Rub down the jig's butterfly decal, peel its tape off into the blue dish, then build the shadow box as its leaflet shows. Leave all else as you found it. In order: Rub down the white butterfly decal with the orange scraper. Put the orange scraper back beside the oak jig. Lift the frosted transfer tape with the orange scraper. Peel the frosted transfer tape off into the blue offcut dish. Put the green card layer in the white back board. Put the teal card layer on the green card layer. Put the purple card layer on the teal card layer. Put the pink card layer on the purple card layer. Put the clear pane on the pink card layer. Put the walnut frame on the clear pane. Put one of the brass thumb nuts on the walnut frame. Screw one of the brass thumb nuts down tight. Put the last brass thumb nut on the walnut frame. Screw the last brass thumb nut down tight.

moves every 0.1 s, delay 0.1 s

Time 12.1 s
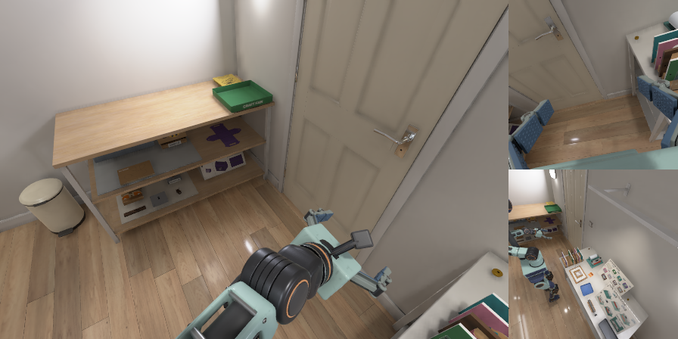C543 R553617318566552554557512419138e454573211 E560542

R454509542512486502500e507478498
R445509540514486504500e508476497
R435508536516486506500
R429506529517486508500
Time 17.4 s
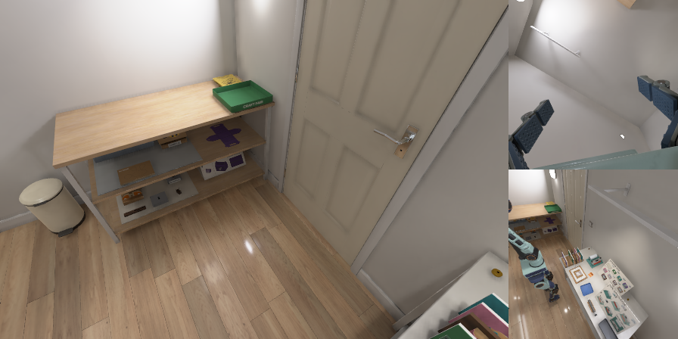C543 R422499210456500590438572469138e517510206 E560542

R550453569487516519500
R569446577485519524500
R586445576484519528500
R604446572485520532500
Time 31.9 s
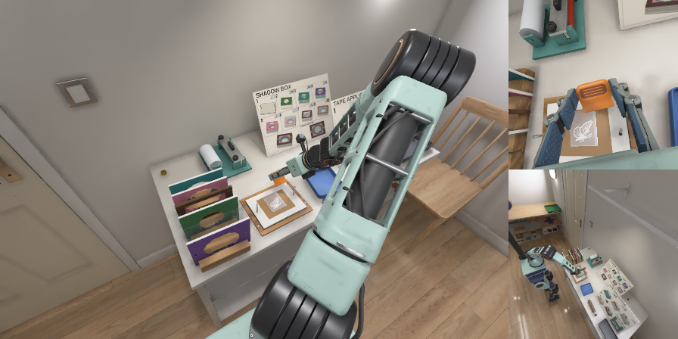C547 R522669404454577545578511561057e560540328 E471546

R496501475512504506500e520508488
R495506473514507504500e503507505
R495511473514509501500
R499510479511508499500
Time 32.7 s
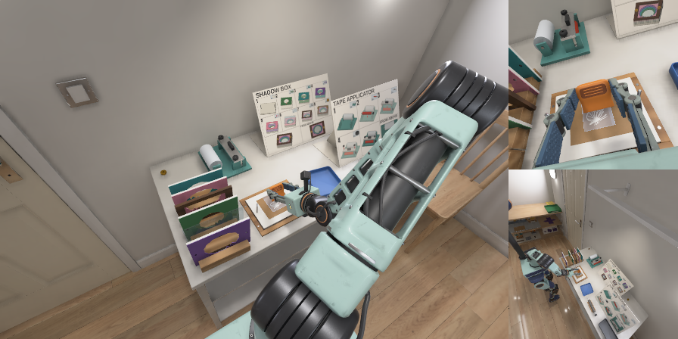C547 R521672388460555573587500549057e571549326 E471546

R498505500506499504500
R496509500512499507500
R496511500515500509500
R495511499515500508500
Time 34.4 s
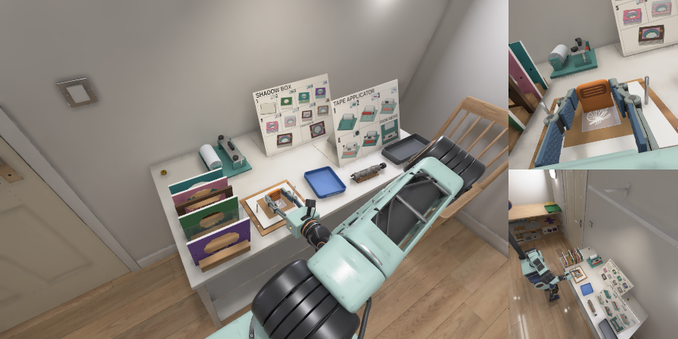C547 R521679386452522585587499550057e587582326 E471546

R508504484
R507504486
R505505489
R504504493
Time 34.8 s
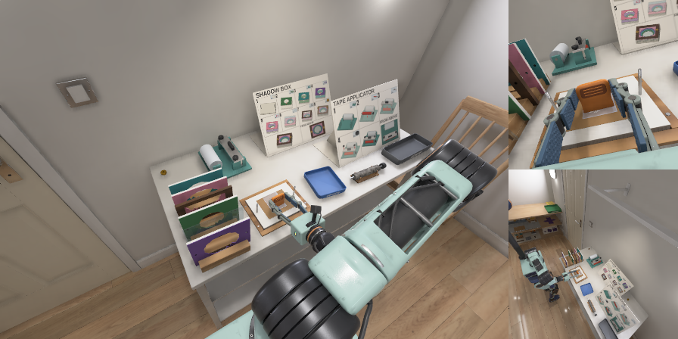C547 R524679380452523585587499550057e589581324 E471546

R502501497e501493497
R498499502e499493499
R493497512
R488497521
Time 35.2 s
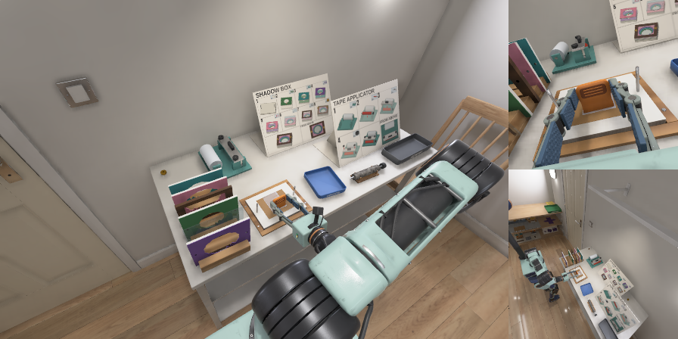C547 R524678379452524584587500550057e589580322 E471546

R487499523
R488501521
R493504513
R498506503
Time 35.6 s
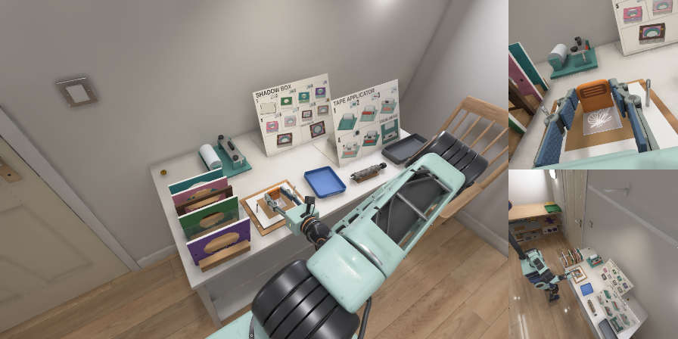C547 R519678388452525584587500550057e585579328 E471546

R501505498
R503505495
R506504491
R509505486
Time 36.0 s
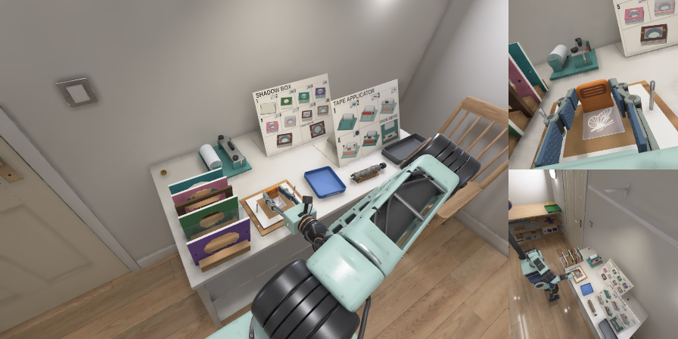C547 R518679389451523584587500550057e586581328 E471546

R511505484
R511505483
R511505484
R510505485
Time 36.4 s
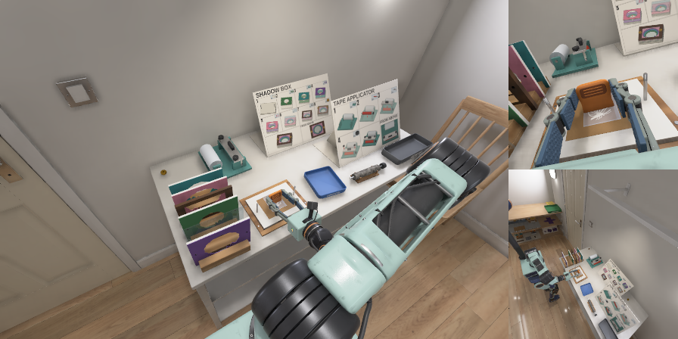C547 R522679383451522584586500550057e588582325 E471546

R508505488
R507505491
hold
hold
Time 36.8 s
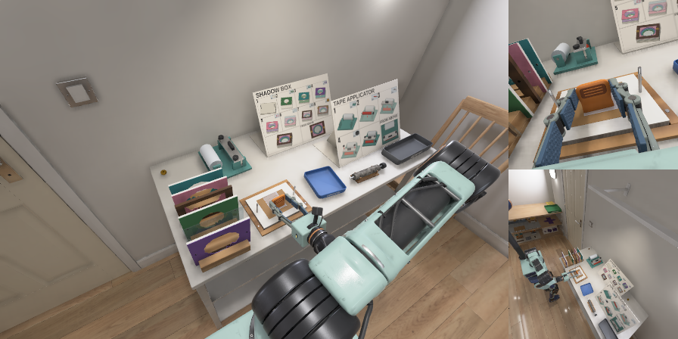C547 R524679379451522584587500550057e590581323 E471546

hold
R502501501
R501498504
R496497513
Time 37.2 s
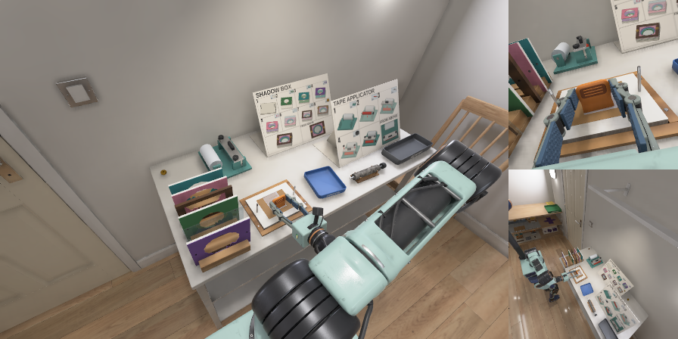C547 R524678379451524584587500550057e589580323 E471546

R489497520
R486499523e493501510
R488500521
R493504512
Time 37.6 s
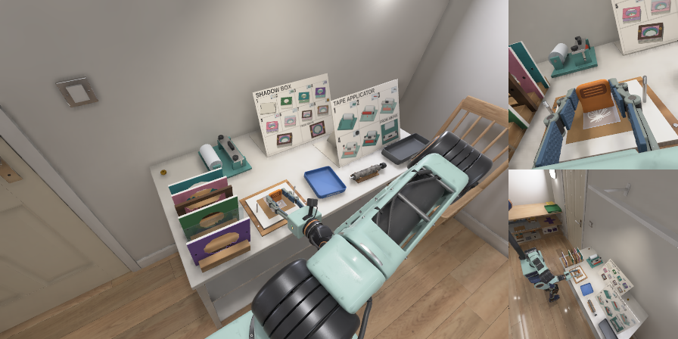C547 R521678386452525584587500550057e586579326 E471546

R498507504
R502504498
R503504494
R505504490
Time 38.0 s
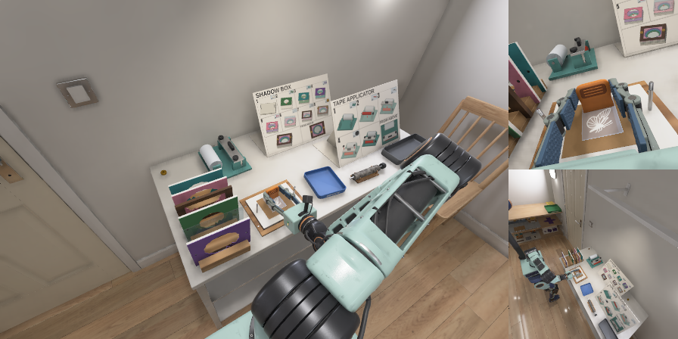C547 R519679389452524584587500550057e585581328 E471546

R507504486
R509504483
R509504483
R509504483
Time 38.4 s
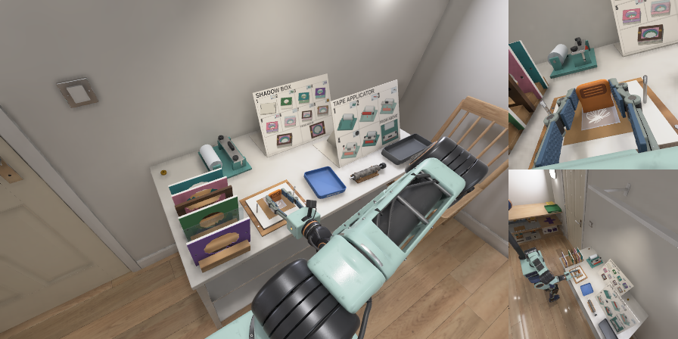C547 R521679385452523585587499550057e587581326 E471546

R508505484
R506504488
R504504492
R502501496
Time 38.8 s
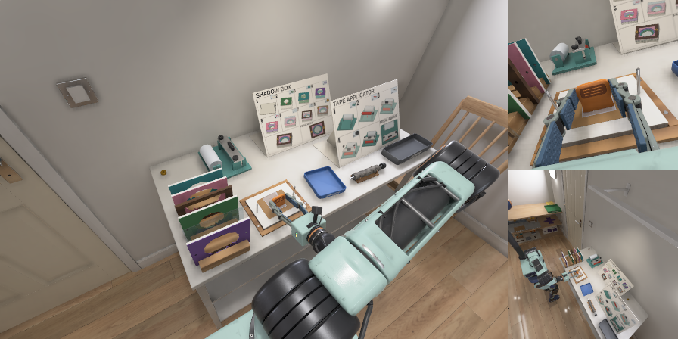C547 R524679380452523585587499550057e589581323 E471546

R499498501
R493497511
R488497520
R487499523
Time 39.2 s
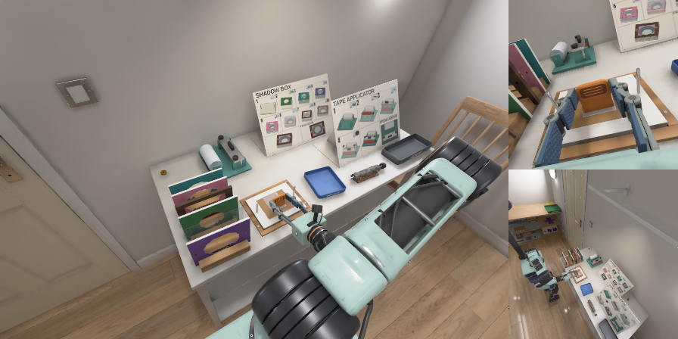C547 R523678381452525584587500550057e588579324 E471546

R488500522
R493504513
R498507504
R502505497
